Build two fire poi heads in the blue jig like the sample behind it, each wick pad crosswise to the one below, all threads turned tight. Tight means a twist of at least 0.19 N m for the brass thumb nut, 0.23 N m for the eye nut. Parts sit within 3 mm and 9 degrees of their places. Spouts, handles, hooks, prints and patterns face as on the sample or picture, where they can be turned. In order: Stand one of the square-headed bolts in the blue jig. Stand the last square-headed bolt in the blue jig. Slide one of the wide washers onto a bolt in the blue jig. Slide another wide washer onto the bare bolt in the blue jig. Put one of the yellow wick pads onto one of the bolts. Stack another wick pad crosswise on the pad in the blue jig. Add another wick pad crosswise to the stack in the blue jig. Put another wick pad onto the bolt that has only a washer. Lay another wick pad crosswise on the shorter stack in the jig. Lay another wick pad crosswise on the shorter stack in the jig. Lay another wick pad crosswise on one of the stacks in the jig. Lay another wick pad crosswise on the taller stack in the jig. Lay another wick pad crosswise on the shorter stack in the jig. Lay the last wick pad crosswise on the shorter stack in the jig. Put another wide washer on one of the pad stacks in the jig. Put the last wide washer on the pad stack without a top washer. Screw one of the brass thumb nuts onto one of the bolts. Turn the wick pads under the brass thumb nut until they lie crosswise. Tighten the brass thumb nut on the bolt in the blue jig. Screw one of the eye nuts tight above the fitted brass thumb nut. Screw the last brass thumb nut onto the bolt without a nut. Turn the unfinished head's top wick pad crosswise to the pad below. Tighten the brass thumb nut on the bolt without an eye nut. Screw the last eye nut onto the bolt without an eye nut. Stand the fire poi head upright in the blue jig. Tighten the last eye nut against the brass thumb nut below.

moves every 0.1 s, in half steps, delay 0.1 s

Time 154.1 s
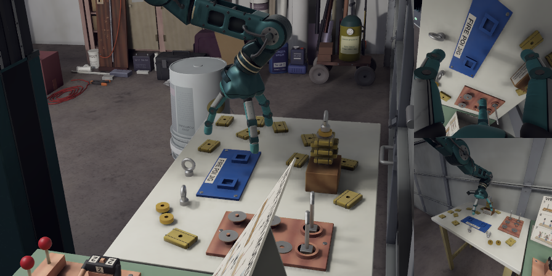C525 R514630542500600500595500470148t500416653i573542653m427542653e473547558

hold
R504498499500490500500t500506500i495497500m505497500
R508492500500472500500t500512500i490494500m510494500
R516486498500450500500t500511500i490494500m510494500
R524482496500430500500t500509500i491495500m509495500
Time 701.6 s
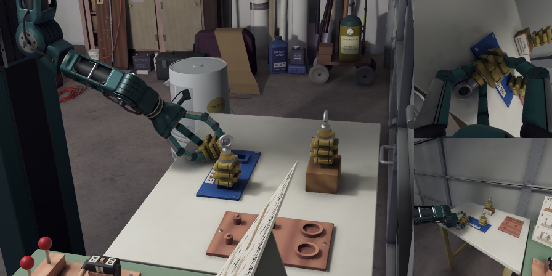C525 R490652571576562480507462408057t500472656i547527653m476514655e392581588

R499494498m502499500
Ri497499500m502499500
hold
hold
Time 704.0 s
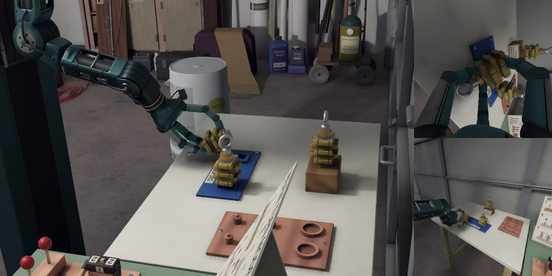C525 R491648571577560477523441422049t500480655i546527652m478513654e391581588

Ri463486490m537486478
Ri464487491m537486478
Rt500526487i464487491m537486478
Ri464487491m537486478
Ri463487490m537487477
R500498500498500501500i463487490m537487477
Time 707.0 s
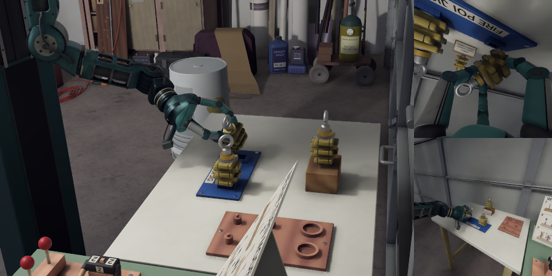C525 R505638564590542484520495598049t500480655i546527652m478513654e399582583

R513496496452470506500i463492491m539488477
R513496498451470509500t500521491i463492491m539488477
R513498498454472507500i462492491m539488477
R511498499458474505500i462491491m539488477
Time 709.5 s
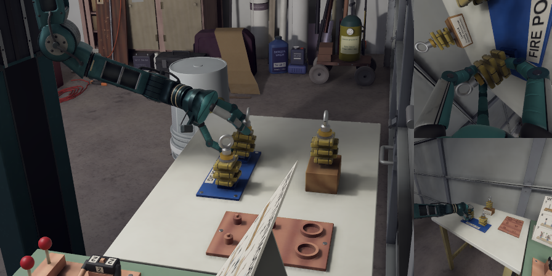C525 R513640565582555487478553582049t500480656i546527652m478512654e406582584

R485506492510500479500i463492491m539488477
R485506492510500479500i463492491m539488476
R488504495506500486500i463492491m539488476
R495500498504500494500i463492491m539488476
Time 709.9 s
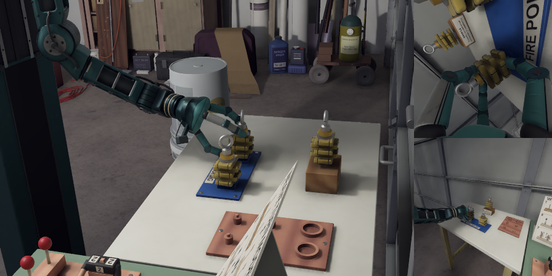C525 R511641564589545490484550585049t500480656i546527652m478512654e406582584

Rt501521491i463492491m538488477
Ri463492491m538488477
R500500500i463492491m538488477
R500502500i463492491m538488477
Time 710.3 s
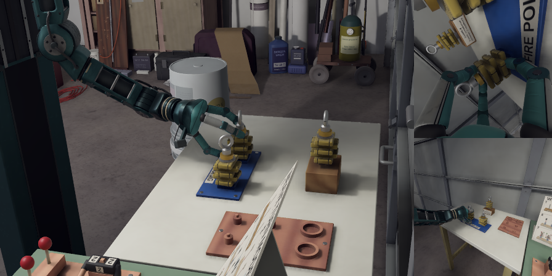C525 R510641564590542491486549586049t500480656i546527652m478512654e406582584

R500504500i463492491m538488477
R500504500i463492491m538488476
R500504500t501520491i463492491m538488476
Rt501520491i463492491m538488477
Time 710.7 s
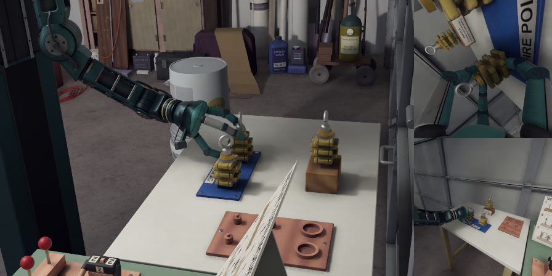C525 R510642564590542491486549586049t500480656i546527652m478512654e406582584

Rt501520491i463492491m538488477
Rt501520491i463492491m538488477
Rt501520491i463492491m538488477
Rt500509496i480496497m526493487
Rt500493498i506504500m493504500
Ri509505500m494504499
Rt500493497i511507499m494504499
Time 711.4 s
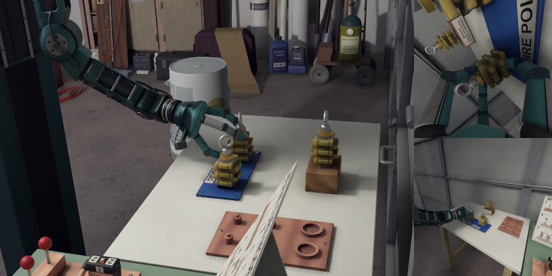C525 R510642564590542491486549586051t500478655i546527652m478513654e407582584

R500502500t500491498i511507499m491505500
Rt500486500m495503501
Rt500487502m498501502
Rt500492502i509505500m501499501
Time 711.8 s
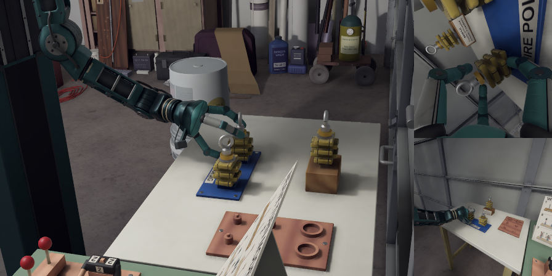C525 R510642564590542491486549586071t500463653i550529652m468518654e407582584

Ri508505500
Ri507504500
hold
Ri506504500
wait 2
R494504501
R487502504
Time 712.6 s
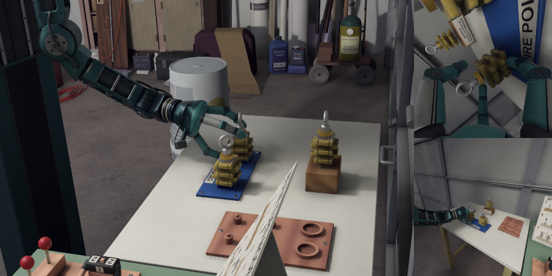C525 R510642564590542491486549586073t500458654i549528652m470517654e407582584

R483500506501500506500
R485492505501500515500t500503499i498499500m500500499
R488490504503500523500t500505499i496498500m499501499
R492488502503500532500t500505499i495497500m499501499
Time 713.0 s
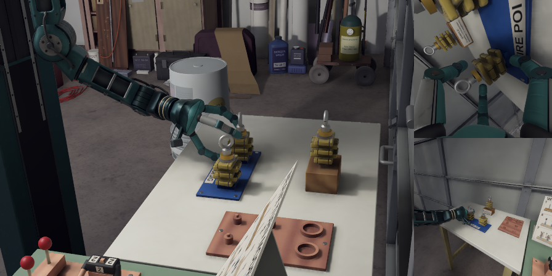C525 R507642565588547491483548586076t500459654i555532652m470517654e402582583

R498488501504500536500t500504499
R503488501503500537500m499501499
R505490502503500537500
R507490501503500537500
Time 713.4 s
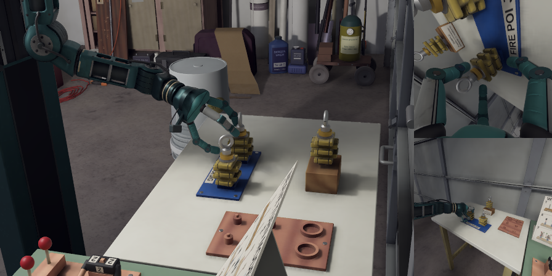C525 R506640565574567492473540588070t500464653i550529652m469518653e398582583

R506492499503500538500t500501500
R506492499503498538500
R507492501503498538500
R509494500503500537500
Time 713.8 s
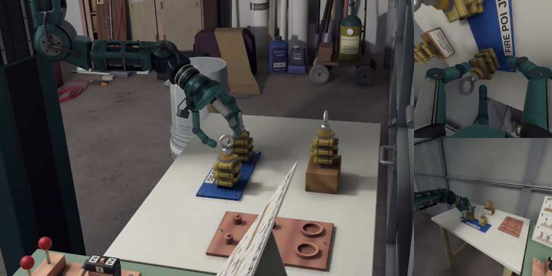C525 R507638565554584494464529588070t500465653i550529652m468518653e405582583

R511494499504500536500
R510494497505500538500
R512492496503500538500
R514494497503500537500
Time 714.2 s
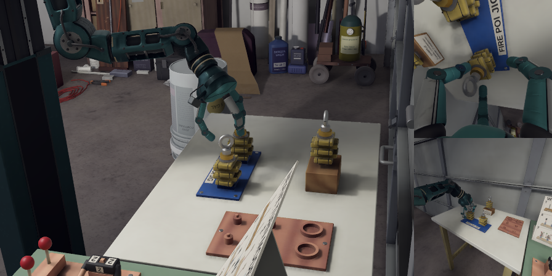C525 R508637565526596498457514589070t500465653i550529652m468518653e422580583

R515494499503500532500
R514496497503500528500
R513498496503500519500
R513498496502500513500
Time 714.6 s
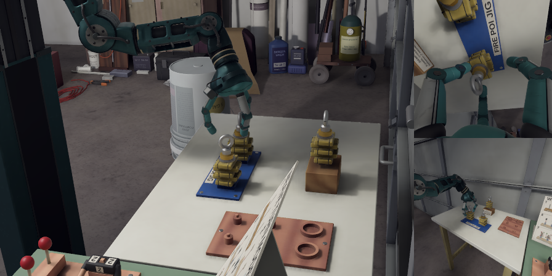C525 R511636565506600499455503589070t500465653i550529652m468518653e433577583

R510500497
R504500498499500503500
R500500500
hold
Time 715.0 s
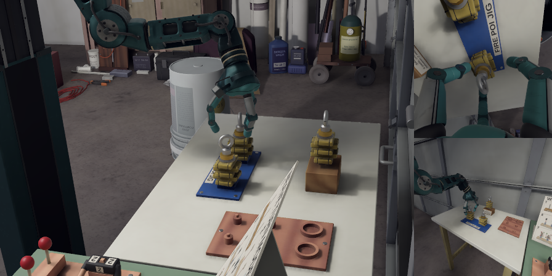C525 R512636564500600500455500589070t500465653i550529652m468518653e438575582

Rt500502500i498499500m502499500
Rt500508500i494496500m507496500
Rt500511500i489494500m511494500
Rt500506500i489494500
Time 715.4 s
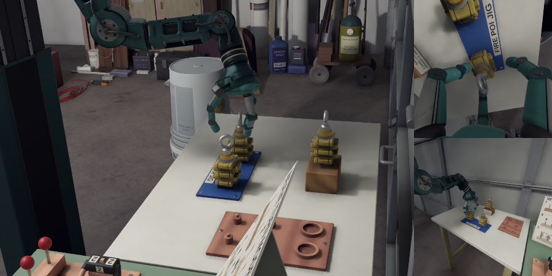C525 R512636564500600500455500589065t500468653i548528652m470517653e439575582

Rt500504500i490494500m505497500
Ri490494500m503498500
Ri490494500m501499500
Ri490494500
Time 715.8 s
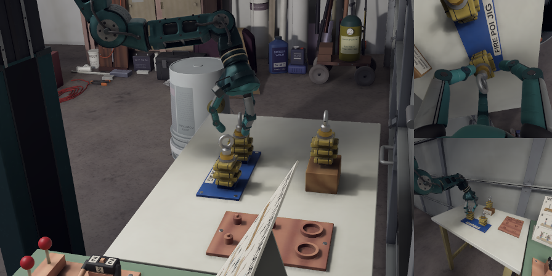C525 R512636564500600500455500589043t500476653i535520652m479512653e438575582

Ri490494500
Rt500502499i499499499m502499499
Rt500508497i493496497m510494496
Rt500500499i497498500m500500499
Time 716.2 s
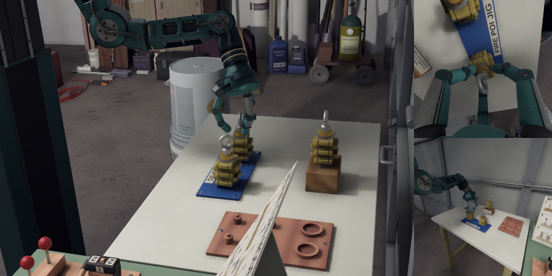C525 R512636564500600500455500589034t500476653i525514652m480512653e438575582

Rt500498501i498499501m498501501
Ri499499502m495503502
Rt500498501i498499501
Ri498499500
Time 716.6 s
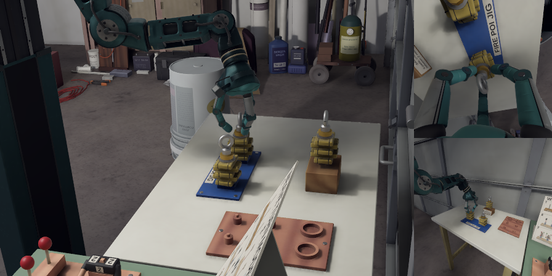C525 R512636564500600500455500589031t500477652i523513652m481511652e438575582

hold
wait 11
R502496499
R502494499
hold
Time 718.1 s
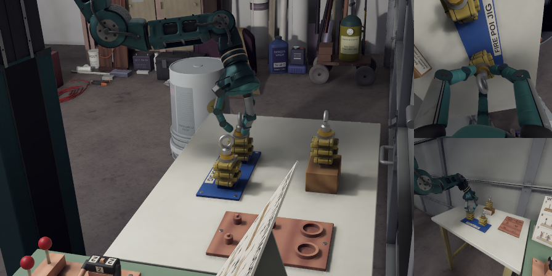C525 R512636564500600500455500589031t500476653i521512652m480512652e439575582

hold
hold
Rt500505500i496497500m504498500
hold
Rt500505500i496497500m504497500
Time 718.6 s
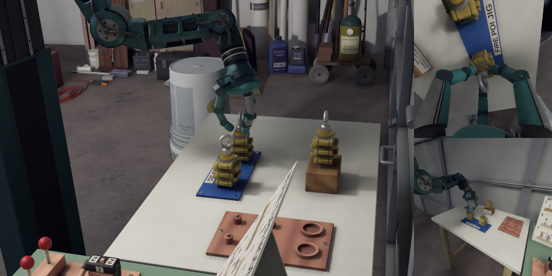C525 R513635564500600500455500589027t500479653i519511653m481511653e439575582

Rt500505500i495497500m504497500
Rt500505500m504497500
Rt500505500i495497500m504497500
Rt500501499i498499499m502499499
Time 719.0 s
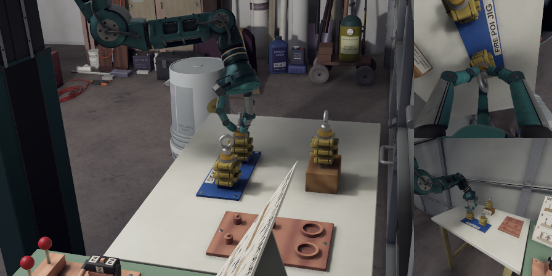C525 R513635564500600500455500589017t500484653i515508653m485508653e439575582

Rt500505497i493496496m507496496
Rt500509495i488493493m512493493
Rt500512495i486492492m514492492
Rt500511495
hold
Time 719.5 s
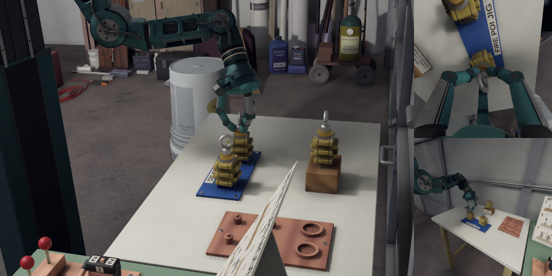C525 R513635564500600500455500589015t500485652i514508653m486508653e439575582

hold
R500500500500506500500t500518490i476487484m524486484
R502500499500514500500t500527482i466480471m534480471
R501500497500522500500t500530479i463479467m537479467
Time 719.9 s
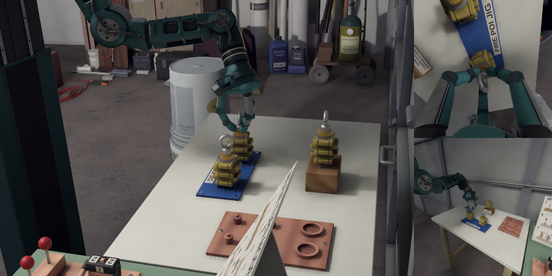C525 R513635564500600500458500591015t500486652i514508653m486508653e439575582

R501500497500528500500
R501500497499532498500
R501500497497532499500
R504500498497528499500t500529480m539478466
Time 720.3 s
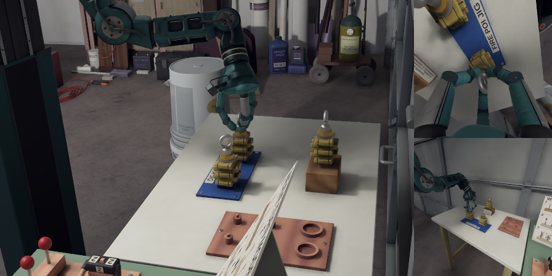C525 R512635564500600501478499597014t500487651i512507652m484509653e443573582

R504500498497522499500
hold
hold
R502500495498514501500t500527482i467481471m538478468
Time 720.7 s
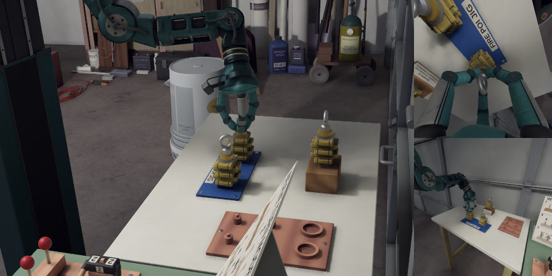C525 R512635564500600501486499599014t500487651i511507652m483510653e444572583

R501500493498524501500t500524485i470483475m535480472
R499500494497534499500t500522486i473484478m533481475
R500500496496540500500t500521488i474485480m531482477
R498500496496544502500t500520489i476486482m530483479
